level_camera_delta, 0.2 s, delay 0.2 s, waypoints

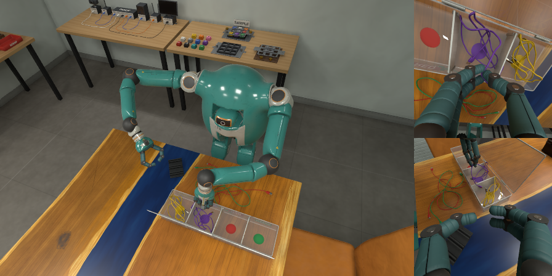R -290 1052 766, 54 63 -56, -72 0 -69, 20, tips 0 -19 130, 12 18 131, -12 18 131. L -63 1137 583, -9 100 1, -98 -9 15, 0, tips 0 7 147, 12 -5 148, -12 -4 147. Base. Camera 2017, -3 75 66, 100 4 0

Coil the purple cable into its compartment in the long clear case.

R500500500500500500499t500500500i500500500m500500500 L515488482499497490500t500490496i500509496m500508497 B500500500
